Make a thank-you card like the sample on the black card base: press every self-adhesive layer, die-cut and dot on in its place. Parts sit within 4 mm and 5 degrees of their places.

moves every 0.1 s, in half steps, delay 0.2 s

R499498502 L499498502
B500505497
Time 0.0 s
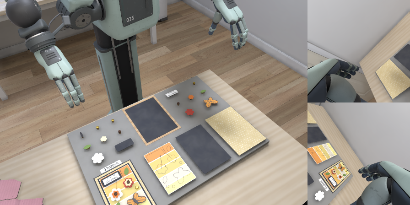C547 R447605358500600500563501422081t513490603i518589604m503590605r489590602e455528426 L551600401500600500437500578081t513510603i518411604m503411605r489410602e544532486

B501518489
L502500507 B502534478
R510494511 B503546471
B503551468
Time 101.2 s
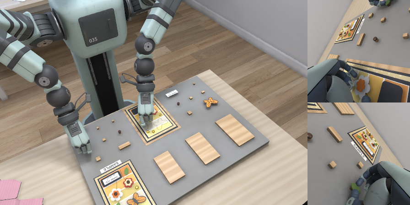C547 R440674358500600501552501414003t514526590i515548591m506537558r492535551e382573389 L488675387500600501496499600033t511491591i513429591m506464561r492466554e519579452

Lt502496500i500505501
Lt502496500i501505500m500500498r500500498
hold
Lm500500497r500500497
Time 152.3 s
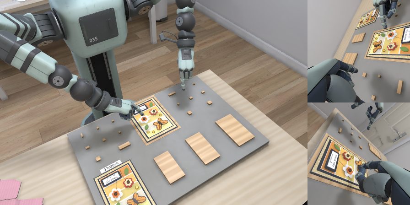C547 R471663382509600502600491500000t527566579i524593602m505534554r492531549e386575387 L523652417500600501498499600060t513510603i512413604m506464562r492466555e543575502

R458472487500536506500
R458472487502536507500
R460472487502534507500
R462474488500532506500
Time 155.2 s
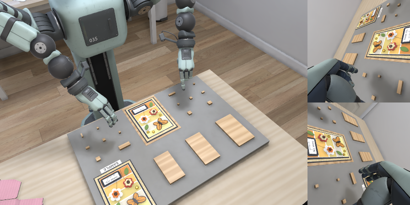C547 R454652376500600501588501452081t513489603i518589604m504589605r490589602e376562399 L523652417500600501498499600060t513510603i512413604m506464562r492466555e543575502

hold
hold
hold
hold
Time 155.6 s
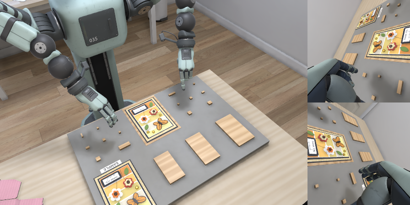C547 R454652376500600501588501452081t513489603i518589604m504589605r490590602e376562399 L523652417500600501498499600060t513510603i512413604m506464562r492466555e543575502

hold
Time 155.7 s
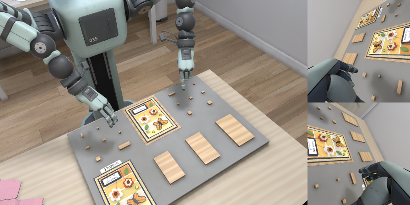C547 R454652376500600501588501452081t513489603i518589604m504589605r490590602e376562399 L523652417500600501498499600060t513510603i512413604m506464562r492466555e543575502

hold
hold
hold
hold
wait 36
done
